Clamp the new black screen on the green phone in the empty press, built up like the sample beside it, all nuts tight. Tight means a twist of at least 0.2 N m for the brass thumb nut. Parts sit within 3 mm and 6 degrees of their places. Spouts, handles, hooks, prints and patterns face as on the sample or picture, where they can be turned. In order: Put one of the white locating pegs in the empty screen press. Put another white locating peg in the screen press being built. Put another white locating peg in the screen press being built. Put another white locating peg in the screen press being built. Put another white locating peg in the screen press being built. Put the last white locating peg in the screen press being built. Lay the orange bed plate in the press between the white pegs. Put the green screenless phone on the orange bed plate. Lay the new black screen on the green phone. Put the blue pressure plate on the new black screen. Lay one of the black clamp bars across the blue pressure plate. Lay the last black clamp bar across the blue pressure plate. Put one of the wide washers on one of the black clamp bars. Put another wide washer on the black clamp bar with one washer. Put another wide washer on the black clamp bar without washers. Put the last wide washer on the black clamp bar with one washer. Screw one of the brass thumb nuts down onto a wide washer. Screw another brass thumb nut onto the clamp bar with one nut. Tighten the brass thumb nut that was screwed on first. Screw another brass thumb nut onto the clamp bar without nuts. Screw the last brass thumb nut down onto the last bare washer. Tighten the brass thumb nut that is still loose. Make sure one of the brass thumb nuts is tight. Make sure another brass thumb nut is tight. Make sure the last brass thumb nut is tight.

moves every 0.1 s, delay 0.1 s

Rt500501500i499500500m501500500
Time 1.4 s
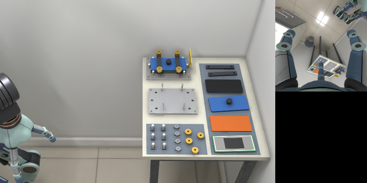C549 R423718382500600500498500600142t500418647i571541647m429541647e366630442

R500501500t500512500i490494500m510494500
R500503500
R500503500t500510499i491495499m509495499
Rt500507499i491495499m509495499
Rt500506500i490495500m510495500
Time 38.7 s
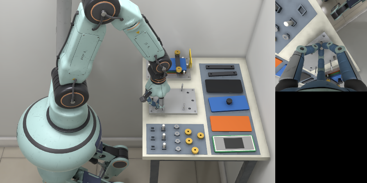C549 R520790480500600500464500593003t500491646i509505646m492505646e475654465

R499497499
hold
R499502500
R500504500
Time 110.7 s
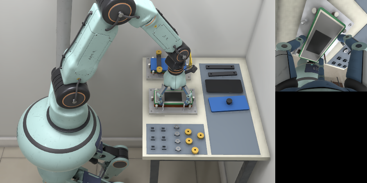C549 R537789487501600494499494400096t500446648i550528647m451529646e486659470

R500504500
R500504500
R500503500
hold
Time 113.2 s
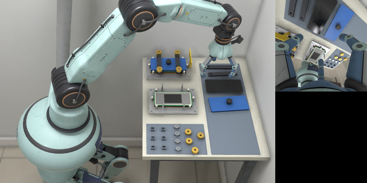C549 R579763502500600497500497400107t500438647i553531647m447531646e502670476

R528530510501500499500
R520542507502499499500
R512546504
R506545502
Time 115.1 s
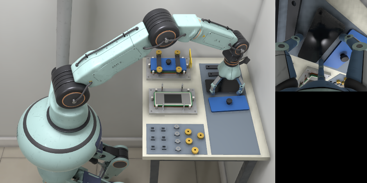C549 R594796507501600500501500400107t500438647i553531647m447531646e520694483

hold
hold
Rt500508501i497498500m503498500
hold
Rt500508500
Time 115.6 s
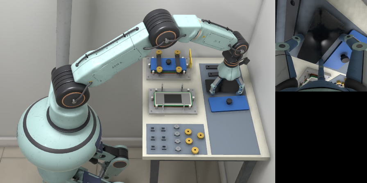C549 R594797507501600500501500400103t500442647i552530647m448530646e521694483

Rt500508500i498498500m502499500
Ri497497500m503498501
Rt500508500i496496500m504497501
Ri496495500m504496501
Ri496494500m504495500
Rt500508500m503494500
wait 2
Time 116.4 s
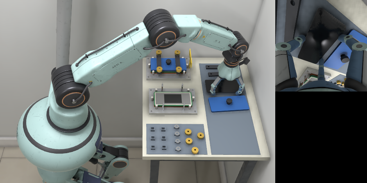C549 R594797507501600500501500400099t500445648i550530646m450530647e521694483

R500493500
R499484500
R498473500
R496465499
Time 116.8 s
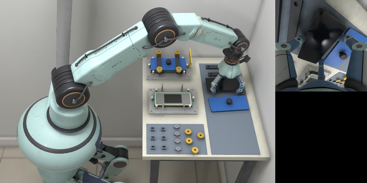C549 R594793507501600500501500400099t500445648i550530646m449529647e520693482

R492460497
R486460495500501501500
R478467492
R472477490
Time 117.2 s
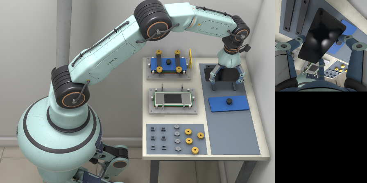C549 R589776506501600500500500400099t500445648i550530646m449529647e513683480

R465488488
R460496486
R458500484
R457500484500500500500
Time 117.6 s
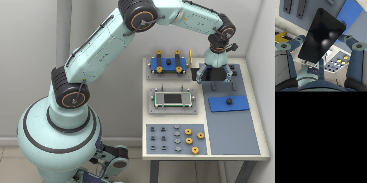C549 R573772500501600500500500400099t500445648i550530646m449529647e502670476

R457500485
R456500485
R457501484
R459503485
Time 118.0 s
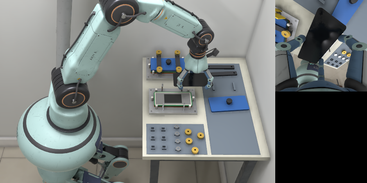C549 R554772493501600500500500400099t500445648i550530646m449529647e488660471

R463510487
R469519489
R480528493
R489532496
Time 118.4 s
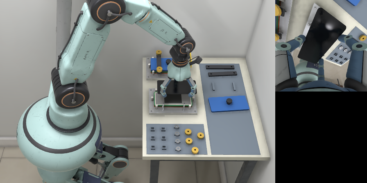C549 R540776488501600500500500400099t500445648i550530646m449529647e479655467

R495527498
R498519500
R499510500
hold
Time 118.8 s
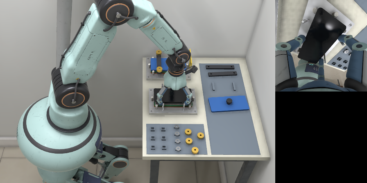C549 R537789487500600500500500400099t500445648i550530646m449529647e484658469

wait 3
R501501500
R501502499
R501503499
R501504499
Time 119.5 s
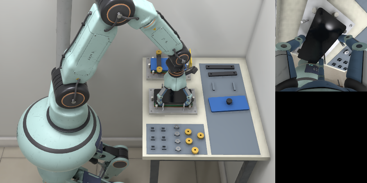C549 R537789487501600500500500400099t500445648i550530646m449529647e485658469

R500505500
R500505500
R500505500
R500505500
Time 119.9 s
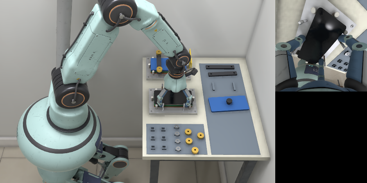C549 R537791487500600500500500400099t500445648i550530646m449529647e487659469

R500504500
hold
hold
R500501499t500504500i498497500m501497500
Rt500501500i500500501m500500501
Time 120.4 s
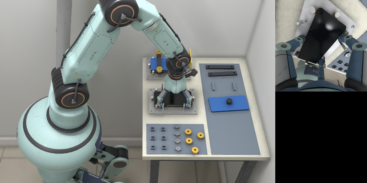C549 R538792487500600500500500400099t500445648i550530646m450529647e488660470

R500501499t500498500i502501500m498501500
R500500498t500497500i504502500m497502500
R500491499t500497500
R500482500m498501500
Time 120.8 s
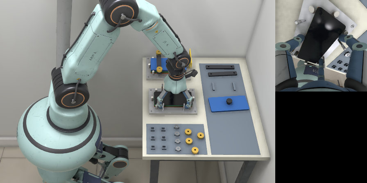C549 R537792486500600500500500400105t500441648i553531646m447531647e488660469

R500477500
R499478500t500499500
R500487500
R500496500t500498499i500499500
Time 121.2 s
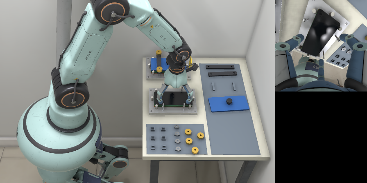C549 R537783486501600500500500400107t500440648i554532646m446531647e481656468

hold
hold
R506494500t500512500i489494500m510494500
R514488500t500512500
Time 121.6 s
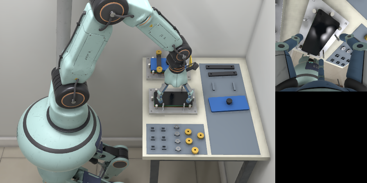C549 R538782486500600500500500400107t500439647i554531646m446531647e481656468

R529488500i489494500m510494500
R543493501t500504500i489494500m510494500
R552497501t500503500i490494500m510494500
R555499501t500504500i490494500m510494500
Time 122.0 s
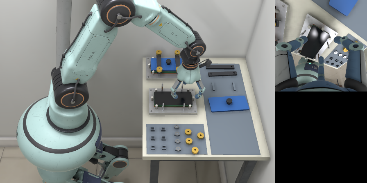C549 R552778486500600500500500400078t500451647i539523647m460523647e486658468

R554500500t500511500i490494500m510494500
R555500501t500512500i490494500m511494500
R555500501t500512500i496497500m505497500
R554503501t500511500i496497500m505497500
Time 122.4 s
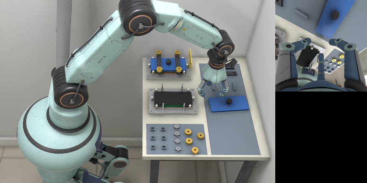C549 R576778487500600500500500400052t500462647i527516647m472516647e501669470

R547511500500499499500t500503499i495497499m505497499
R537519500t500504500i498499500m502498500
R521523500t500504499i497498499m504498499
R508521500t500503500i500501500m499500500
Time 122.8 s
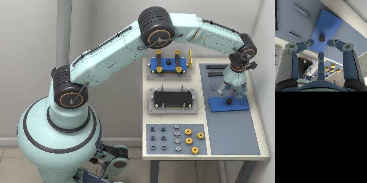C549 R594783487499600500501500400041t500469647i524513646m476514647e516684472

R502512500m499501500
hold
hold
hold
hold
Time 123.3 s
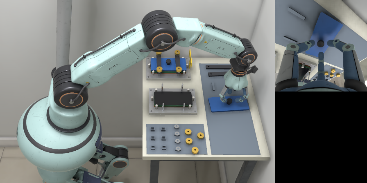C549 R596788487500600500501500400040t500472646i524514646m476514646e518688472

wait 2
R499508501
R499515501
R499516500
R500511500
